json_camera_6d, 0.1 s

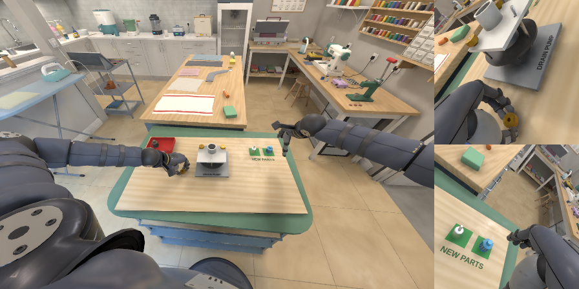R 301 -1 669, 1 70 72, 14 -71 69, 96, tips 15 -12 123, 21 106 124, 4 106 125, -13 107 122, -28 104 102. L -177 134 732, 0 70 72, -64 55 -54, 20, tips 14 -30 124, 24 -65 125, 5 -63 125, -10 -43 56, -22 -41 51. Base. Head 22 46. Camera 647, 0 -70 -72
{"right": {"position": [0.301, -0.001, 0.669], "rotation": [-0.990, -0.096, 0.100, 0.138, -0.710, 0.690], "gripper": 0.096, "thumb": [0.015, -0.012, 0.123], "index": [0.021, 0.106, 0.124], "middle": [0.004, 0.106, 0.125], "ring": [-0.013, 0.107, 0.122], "little": [-0.028, 0.104, 0.102]}, "left": {"position": [-0.177, 0.134, 0.732], "rotation": [0.771, 0.455, -0.446, -0.637, 0.552, -0.537], "gripper": 0.020, "thumb": [0.014, -0.030, 0.124], "index": [0.024, -0.065, 0.125], "middle": [0.005, -0.063, 0.125], "ring": [-0.010, -0.043, 0.056], "little": [-0.022, -0.041, 0.051]}, "base": [0.000, 0.000, 0.000], "head": [0.385, 0.799]}

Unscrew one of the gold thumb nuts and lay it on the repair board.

{"right": {"position": [0.301, -0.001, 0.669], "rotation": [-0.990, -0.096, 0.100, 0.138, -0.710, 0.690], "gripper": 0.096, "thumb": [0.015, -0.012, 0.123], "index": [0.021, 0.106, 0.124], "middle": [0.004, 0.106, 0.125], "ring": [-0.013, 0.107, 0.122], "little": [-0.028, 0.104, 0.102]}, "left": {"position": [-0.176, 0.118, 0.717], "rotation": [0.765, 0.460, -0.451, -0.644, 0.548, -0.533], "gripper": 0.030, "thumb": [0.014, -0.023, 0.124], "index": [0.024, -0.071, 0.125], "middle": [0.005, -0.071, 0.125], "ring": [-0.010, -0.042, 0.058], "little": [-0.022, -0.040, 0.052]}, "base": [0.000, 0.000, 0.000], "head": [0.386, 0.799]}
